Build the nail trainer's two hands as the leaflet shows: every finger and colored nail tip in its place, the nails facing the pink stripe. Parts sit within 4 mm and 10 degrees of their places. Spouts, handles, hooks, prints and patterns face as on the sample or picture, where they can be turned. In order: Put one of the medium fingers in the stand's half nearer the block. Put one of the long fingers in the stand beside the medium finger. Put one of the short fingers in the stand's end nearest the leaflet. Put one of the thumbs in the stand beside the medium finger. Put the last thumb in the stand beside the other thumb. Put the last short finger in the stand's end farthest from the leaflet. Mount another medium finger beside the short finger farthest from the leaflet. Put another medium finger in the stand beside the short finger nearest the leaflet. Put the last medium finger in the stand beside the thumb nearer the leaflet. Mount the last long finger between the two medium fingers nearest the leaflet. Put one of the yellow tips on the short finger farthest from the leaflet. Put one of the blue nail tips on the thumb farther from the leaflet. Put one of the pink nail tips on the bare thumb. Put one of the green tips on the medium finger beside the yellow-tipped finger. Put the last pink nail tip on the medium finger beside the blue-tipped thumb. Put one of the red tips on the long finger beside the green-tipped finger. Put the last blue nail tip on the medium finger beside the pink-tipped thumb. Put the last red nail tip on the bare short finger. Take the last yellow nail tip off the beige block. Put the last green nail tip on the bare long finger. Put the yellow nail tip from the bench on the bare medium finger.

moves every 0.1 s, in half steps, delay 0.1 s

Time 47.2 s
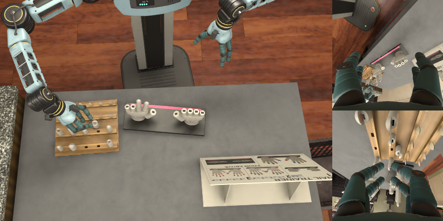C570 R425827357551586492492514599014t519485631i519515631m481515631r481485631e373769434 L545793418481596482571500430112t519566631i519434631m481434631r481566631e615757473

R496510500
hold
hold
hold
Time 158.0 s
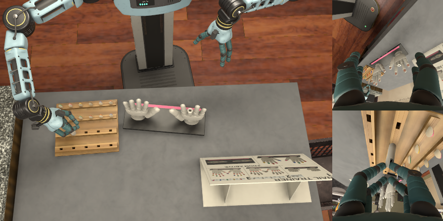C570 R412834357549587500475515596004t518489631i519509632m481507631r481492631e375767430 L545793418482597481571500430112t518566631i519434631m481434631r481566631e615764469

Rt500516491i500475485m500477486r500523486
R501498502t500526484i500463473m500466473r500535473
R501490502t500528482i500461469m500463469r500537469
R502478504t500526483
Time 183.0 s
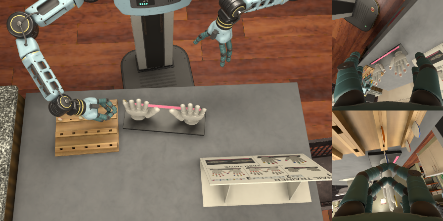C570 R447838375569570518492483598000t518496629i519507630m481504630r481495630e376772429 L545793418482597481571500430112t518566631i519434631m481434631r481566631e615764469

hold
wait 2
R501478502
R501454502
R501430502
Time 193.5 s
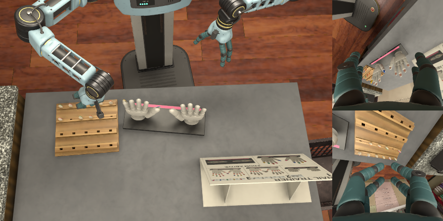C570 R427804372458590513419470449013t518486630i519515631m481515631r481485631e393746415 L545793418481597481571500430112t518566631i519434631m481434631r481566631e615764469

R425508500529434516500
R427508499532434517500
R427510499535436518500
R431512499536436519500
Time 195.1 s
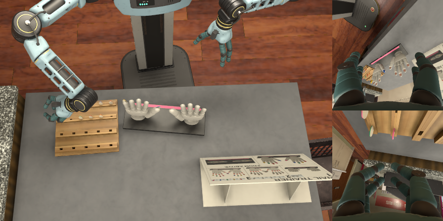C570 R391830370425566506508518402013t518486630i519515631m481515631r481485631e387757417 L545793418482597481571500430112t518566631i519434631m481434631r481566631e615764469

hold
hold
hold
hold
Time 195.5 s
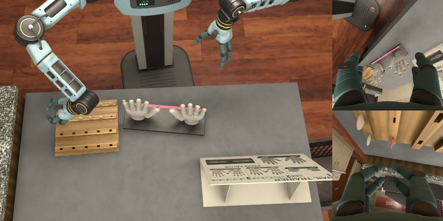C570 R391834370425566505508517402013t518486630i519515631m481515631r481485631e388758416 L545793418482597481571500430112t518566631i519434631m481434631r481566631e615764469

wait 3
R501498502
hold
hold
R501516502
R501532502e505528493
R501536502
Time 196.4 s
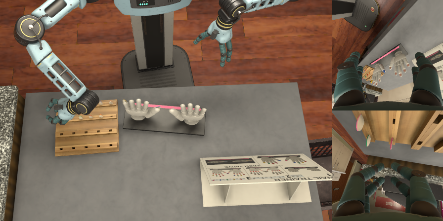C570 R391836370425566505508517402013t518486630i519515631m481515631r481485631e388760416 L545793418482597481571500430112t518566631i519434631m481434631r481566631e615764469

R499528503
R499516503
hold
hold
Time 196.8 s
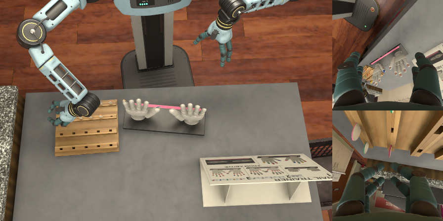C570 R391840370425566505508517402013t518486630i519515631m481515631r481485631e389762415 L545793418482597481571500430112t518566631i519434631m481434631r481566631e615764469

hold
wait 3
R501510502500498500500
R501522502
R501530502501498502500
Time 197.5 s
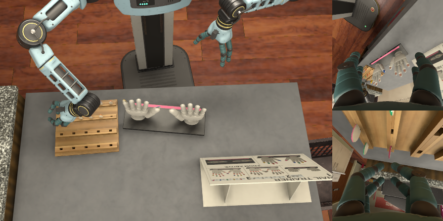C570 R391841370425566505509517402013t518486630i519515631m481515631r481485631e389763415 L545793418482597481571500430112t518566631i519434631m481434631r481566631e615764469

R501528502
hold
hold
hold
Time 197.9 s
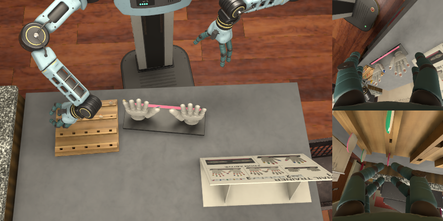C570 R391845370424565505509518402013t518486630i519515631m481515631r481485631e390765414 L545793418482597481571500430112t518566631i519434631m481434631r481566631e615764469

Rt500503500i500496500m500496500r500504500
hold
Rt500503500i500496500m500496500
Rt500504500i500496500m500496500r500504500
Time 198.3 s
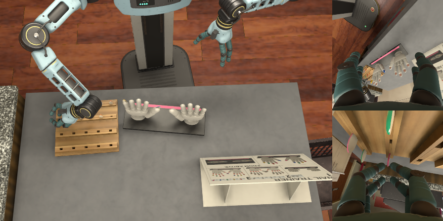C570 R391845370425565505509518402007t518488630i519511631m481511631r481488631e390765414 L545793418482597481571500430112t518566631i519434631m481434631r481566631e615764469

Ri500496500m500496500r500504500
Rt500504500i500496500m500496500r500504500
Rt500504500i500496500m500496500r500504500
Ri500496500m500496500r500504500
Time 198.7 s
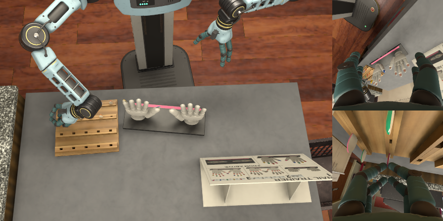C570 R391845370425565505509518402000t518492631i519508631m481507631r481492631e390765414 L545793418482597481571500430112t518566631i519434631m481434631r481566631e615764469

Rt500504498i500492497m500493497r500506497
Rt500514492i500476486m500478487r500522487
Rt500523484i500464472m500466473r500534473
Rt500525483i500462468m500463469r500537470
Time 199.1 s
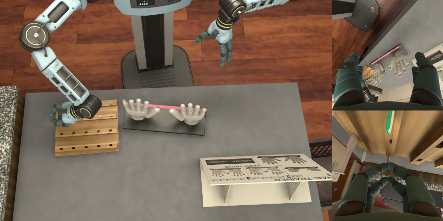C570 R391845370425565505509518402000t518494629i519506631m481505630r481495630e390765414 L545793418482597481571500430112t518566631i519434631m481434631r481566631e615764469

hold
R499496503t500520487i500466472m500465471r500535472
R498490501t500516491i500470477m500469477r500530478
R498478501t500511494i500476484m500476484r500524485
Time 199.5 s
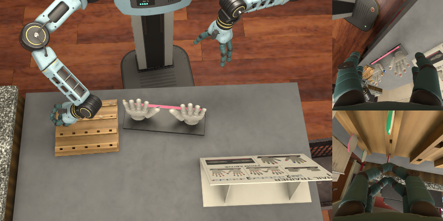C570 R392844370425566505509518402000t518498627i519505630m481505630r481495629e390764414 L545793418482597481571500430112t518566631i519434631m481434631r481566631e615764469

R499470503t500506498i500483490m500484491r500516491
R499466503t500507497i500482489m500482490r500517490
R499468503t500509496i500480488m500481489r500519489
R499476503t500510495i500478487m500480488r500520488
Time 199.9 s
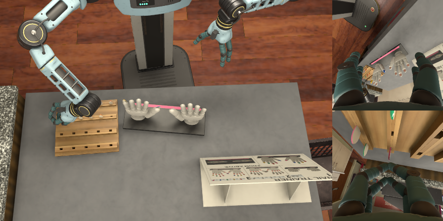C570 R391839370425566505509518402000t518496628i519506631m481505630r481495630e389762415 L545793418482597481571500430112t518566631i519434631m481434631r481566631e615764469

Rt500511495i500477486m500478487r500521488
Rt501512494i500476485m500477486r500522487
Ri500475484m500476485r500523486
Rt500510495i500478487m500480488r500520488
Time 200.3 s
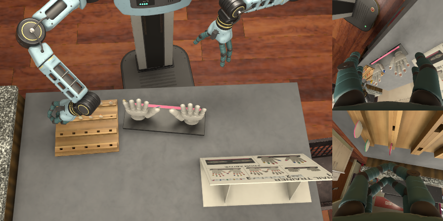C570 R391838370425566505509518402000t519496628i519506631m481505630r481495630e388762416 L545793418482597481571500430112t518566631i519434631m481434631r481566631e615764469

Rt500503498i500488493m500489494r500511494
Rt500497501i500498498m500499499r500501499
Rt500496501i500499498m500500499r500500499
Rr500500499
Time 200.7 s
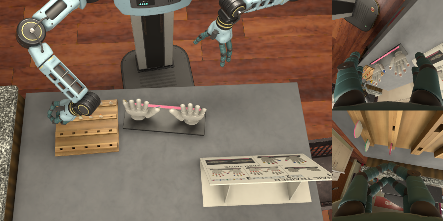C570 R391838370425565505509518402000t518494629i519507630m481507630r481493630e388762416 L545793418482597481571500430112t518566631i519434631m481434631r481566631e615764469

Ri500498499
Rt500499501i500500501m500500501r500500501
Rr500499501
R501500502t500491501i500510501m500510501r500490501
R501504502t500492501r500491501
R501508502i500508500m500508500
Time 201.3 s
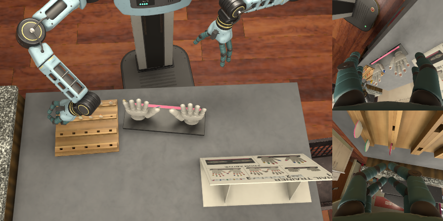C570 R391838370425565505509518402011t518486631i519513631m481513631r481486631e388762415 L545793418482597481571500430112t518566631i519434631m481434631r481566631e615764469

R498510501i500503500r500497500
R498508501499500498500m500501500
Rt500501500r500501500
hold
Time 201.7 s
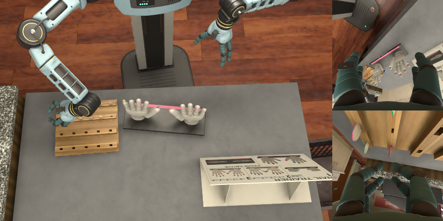C570 R391840370425566505509517402016t518484631i519516631m481516631r481484631e389763415 L545793418482597481571500430112t518566631i519434631m481434631r481566631e615764469

Ri500499500m500499500
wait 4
R500512504
R500522504
R502530504500502500500
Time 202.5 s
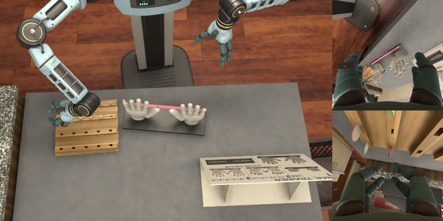C570 R391841370425566505509517402014t518485631i519515631m481515631r481485631e389763415 L545793418482597481571500430112t518566631i519434631m481434631r481566631e615764469

R501528502
R501520502
R499510503500500500500
hold
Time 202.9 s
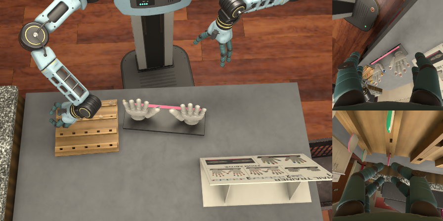C570 R391845370425566506508517402014t518485631i519515631m481515631r481485631e390765414 L545793418482597481571500430112t518566631i519434631m481434631r481566631e615764469

Rt500504500i500495500m500495500r500505500
R501498502
Rt500504500i500495500r500505500
Rt500505500i500495500m500495500r500505500
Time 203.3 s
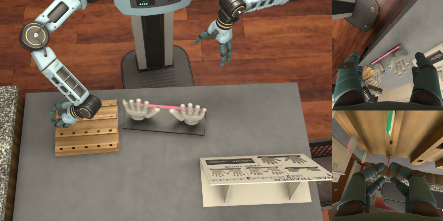C570 R391845370425566505508518402007t518488631i519511631m481512631r481488631e390765414 L545793418482597481571500430112t518566631i519434631m481434631r481566631e615764469

Ri500495500m500495500r500505500
Rt500505500i500495500m500495500r500505500
R499498503t500501500i500499500m500497500r500503500
R499494503t500510495i500484492m500485492r500516492
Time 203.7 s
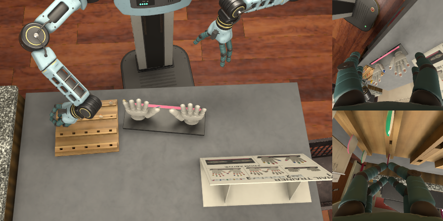C570 R392845370425566505508518402000t518492631i519508632m481507631r481493631e390765414 L545793418482597481571500430112t518566631i519434631m481434631r481566631e615764469

R499488503t500520488i500469479m500471480r500530480
R498476501t500527481i500461467m500463468r500538467
R498468501i500463468m500464469r500537468
R499464503t500523484i500465470
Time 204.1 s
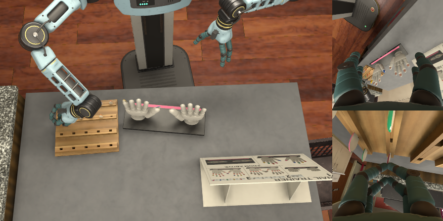C570 R391843370425566505509518402000t518497628i519503629m481505630r481495630e389764415 L545793418482597481571500430112t518566631i519434631m481434631r481566631e615764469

R501468502t500522485m500464470
R501478502
hold
hold
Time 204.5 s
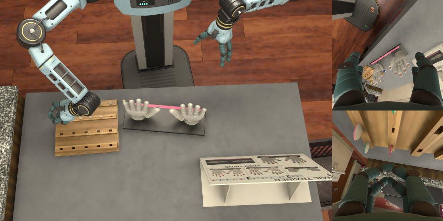C570 R391838370425566505508517402000t518497628i519505630m481505630r481495630e388762416 L545793418482597481571500430112t518566631i519434631m481434631r481566631e615764469

hold
Rt500520487i500466472m500467473r500534472
Rt500514491i500473480m500474481r500527480
Rt500508495i500481488m500483489r500518488
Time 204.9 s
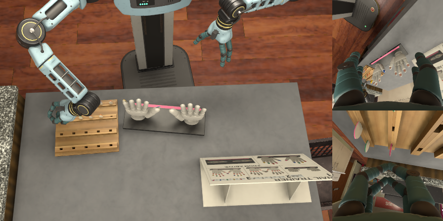C570 R391838370425566505508518402000t518496628i519505630m481505630r481495630e388762416 L545793418482597481571500430112t518566631i519434631m481434631r481566631e615764469

Rt500502499i500490494m500492495r500509494
Rt500496501i500500499m500501499r500499499
Ri500501499
Rt500496502i500502502m500503502r500498502
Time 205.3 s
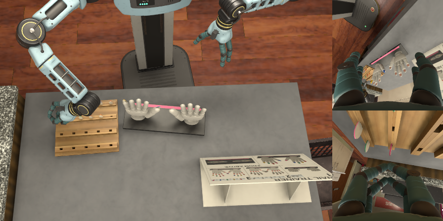C570 R391838370425566505508518402000t518493629i519506630m481507629r481494630e388762416 L545793418482597481571500430112t518566631i519434631m481434631r481566631e615764469

Rt500497502m500503502r500498502
Ri500500501r500499501
Rt500492500i500510500m500509500r500490500
R499502503t500494500m500508500r500491500
R499504503i500508500
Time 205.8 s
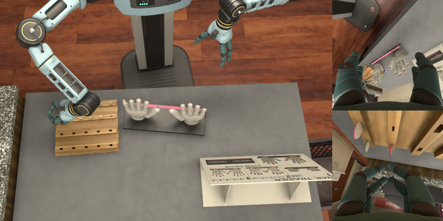C570 R391838370425566505508518402009t518486631i519511631m481513631r481488631e388762416 L545793418482597481571500430112t518566631i519434631m481434631r481566631e615764469

R499508503i500503500m500502500r500497500
R501508502
Rt500501500r500501500
Rm500499500
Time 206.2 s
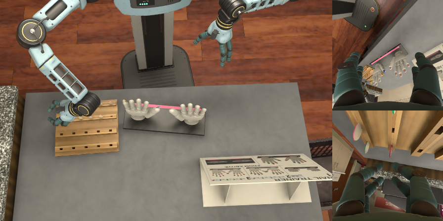C570 R391839370425566505508518402016t518484631i519516631m481517631r481483631e389763415 L545793418482597481571500430112t518566631i519434631m481434631r481566631e615764469

Ri500499500
hold
Rm500499500r500501500
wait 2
R498512501500498500500
R498524501
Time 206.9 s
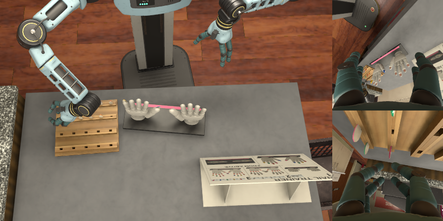C570 R391840370425566505509518402015t518485631i519515631m481515631r481485631e389763415 L545793418482597481571500430112t518566631i519434631m481434631r481566631e615764469

R498530501
R498528501
R499520503
hold
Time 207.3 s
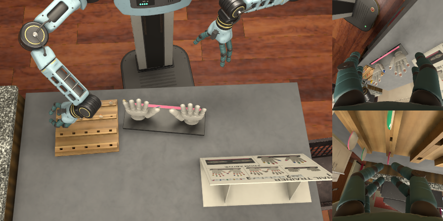C570 R391845370425566505509518402015t518485631i519515631m481515631r481485631e390765414 L545793418482597481571500430112t518566631i519434631m481434631r481566631e615764469

hold
Rt500504500i500494500m500495500r500505500
hold
Rt500504500i500494500m500495500r500505500
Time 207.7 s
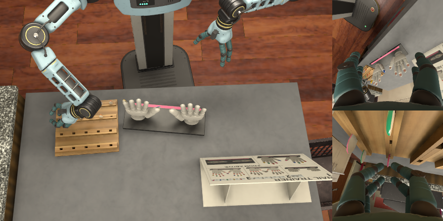C570 R391845370425566505509518402008t518487631i519512631m481512631r481488631e390765414 L545793418482597481571500430112t518566631i519434631m481434631r481566631e615764469

Rt501504500i500494500m500495500r500506500
Rt501504500i500494500m500495500r500505500
Rt500504500m500495500r500505500
Rt500501500i500498499m500499499r500502499
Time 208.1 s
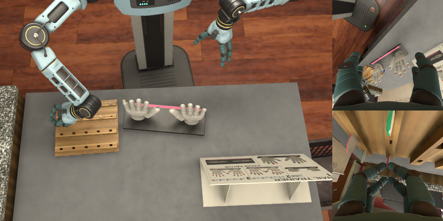C570 R391845370425566505509518402000t519491631i519507632m481507631r481493631e390765414 L545793418482597481571500430112t518566631i519434631m481434631r481566631e615764469

R500492500t500511495i500482490m500484491r500517491
R498486501t500521487i500468477m500470479r500531478
R499476503t500527482i500461467m500462469r500538468
R499470503
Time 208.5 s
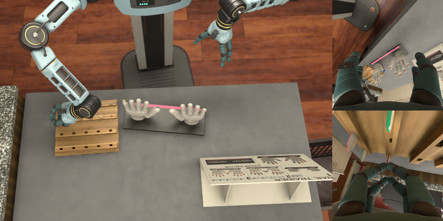C570 R391844370425566505509518402000t519493630i519505631m481505630r481496630e389764415 L545793418482597481571500430112t518566631i519434631m481434631r481566631e615764469

R499466503
R501468502t500524484i500461467
R501476502
hold
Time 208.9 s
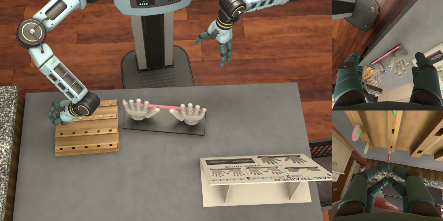C570 R391839370425566505509517402000t519493629i519505631m481505630r481496630e388762416 L545793418482597481571500430112t518566631i519434631m481434631r481566631e615764469

hold
hold
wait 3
R506478503
R516454505499500498500
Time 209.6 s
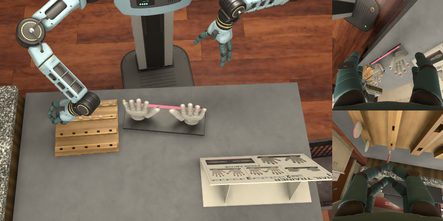C570 R391838370425566505509518402000t519493629i519505631m481505630r481496630e388762416 L545793418482597481571500430112t518566631i519434631m481434631r481566631e615764469

R545426512499502494500
R574408519499504489500
R605404525500506484500e521460488
R625408528501506481500e534462479
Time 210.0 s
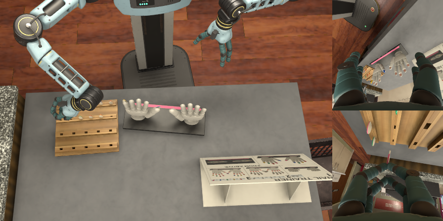C570 R401825372429570505509516402000t519493629i519505631m481505630r481496630e388757417 L545793418482597481571500430112t518566631i519434631m481434631r481566631e615764469

R637420530502508478500e550458470
R644428530501508477500e562448468
R648436533501508477500e572438470
R652442533503508476500e582438471
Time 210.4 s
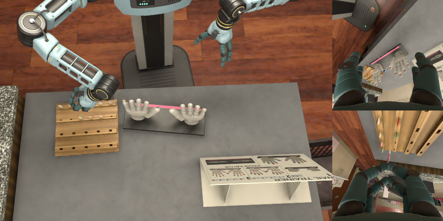C570 R424813376438578507507515401000t519493629i519505631m481505630r481496630e396749412 L545793418482597482571500430112t518566631i519434631m481434631r481566631e615764469

R654448532503510476500e591436475
R656454531503510476500e592452477
R658460530502510474500e592468477
R660466529502510474500e592484477
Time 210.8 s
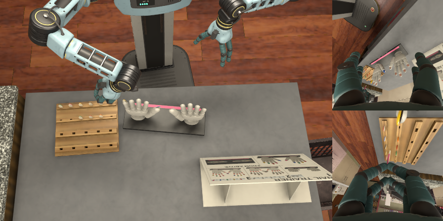C570 R449806381449585511505515401000t519493629i519505631m481505630r481496630e410741408 L545793418482597481571500430112t518566631i519434631m481434631r481566631e615764469

R661472528503510473500e596492479
R662478525503510473500
R663488523503510476500
R660500517503508476500
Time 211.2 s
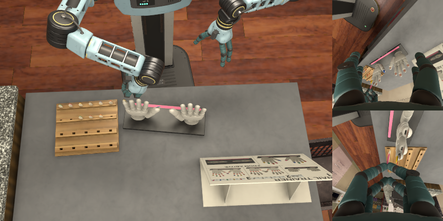C570 R475802384461591514502516401000t519493629i519505631m481505630r481496630e426740405 L545793418482597481571500430112t518566631i519434631m481434631r481566631e615764469

R648518508503506480500
R627536499502506483500
R588554486
R553566476
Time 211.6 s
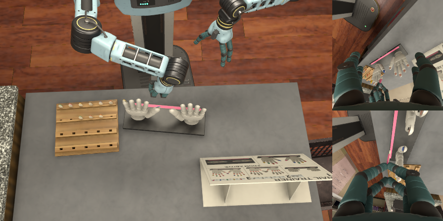C570 R497806384470594517500518402000t519493629i519505631m481505630r481496630e443745403 L545793418482597481571500430112t518566631i519434631m481434631r481566631e615764469

R522572470
R505570468498500496500
R499564469
R497556474
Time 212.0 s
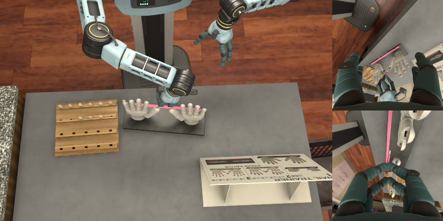C570 R500817378471594517499518402000t519493629i519505631m481505630r481496630e447752402 L545793418482597481571500430112t518566631i519434631m481434631r481566631e615764469

R497542481
R496528489
hold
hold
